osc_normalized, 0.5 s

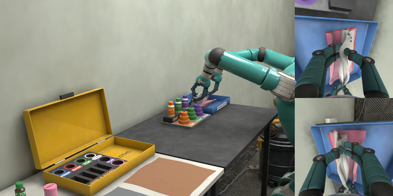R 626 -143 75, 40 0 -92, -92 0 -40, 0, tips 0 -7 144, 12 8 146, -12 8 146. L 625 30 76, 40 0 -92, 92 0 40, 0, tips 0 7 144, 12 -9 146, -12 -9 146. Base. Camera -273 1893 597, 54 -81 -24, -83 -55 -3

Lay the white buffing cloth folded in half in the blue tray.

[-0.157, -0.001, -0.112, 0.009, -0.058, 0.000, 1.00, 0.000, 0.000, 0.000, 0.000, 0.000, 0.000, 0.000, 0.000, 0.000, -0.153, -0.006, -0.114, 0.003, -0.060, 0.002, 1.00, 0.000, 0.000, 0.000, 0.000, 0.000, 0.000, 0.000, 0.000, 0.000, 0.000, 0.000, 0.000]
